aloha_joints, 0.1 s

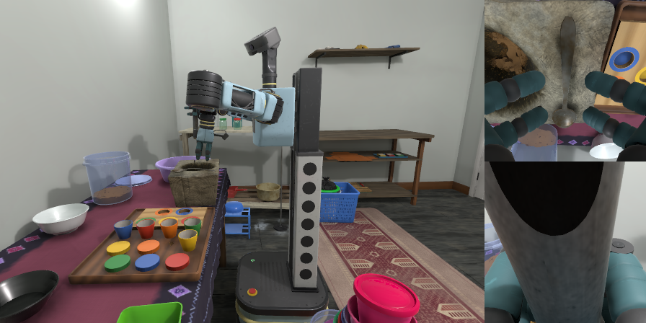R joints -39 69 45 133 51 -19 118, 524 -322 1076, 95 31 -5, 31 -95 0, 0, tips 19 12 115, 19 -17 84, -19 -20 80, -19 10 103. L joints 108 53 -104 142 87 -83 5, 332 142 886, 17 2 -99, -12 99 0, 29, tips 19 22 109, 19 -23 110, -19 -23 110, -19 24 110. Torso joints 604. Base. Camera 118 1118 1106, 5 -97 -22, -100 -5 -2
[1.888, 0.928, -1.817, 2.483, 1.523, -1.442, 0.094, 0.26, 0.019, 0.022, 0.109, 0.019, -0.023, 0.110, -0.019, -0.023, 0.110, -0.019, 0.024, 0.110, -0.676, 1.205, 0.790, 2.316, 0.894, -0.336, 2.068, 0.00, 0.019, 0.012, 0.115, 0.019, -0.017, 0.084, -0.019, -0.020, 0.080, -0.019, 0.010, 0.103, 0.604, 0.000, 0.000, 0.000]

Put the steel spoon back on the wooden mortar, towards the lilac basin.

[1.880, 0.933, -1.826, 2.493, 1.504, -1.437, 0.101, 0.18, 0.019, 0.019, 0.108, 0.019, -0.019, 0.107, -0.019, -0.018, 0.108, -0.019, 0.020, 0.107, -0.687, 1.223, 0.820, 2.320, 0.929, -0.371, 2.059, 0.00, 0.019, 0.025, 0.104, 0.019, -0.021, 0.085, -0.019, -0.023, 0.084, -0.019, 0.018, 0.092, 0.604, 0.000, 0.000, 0.000]
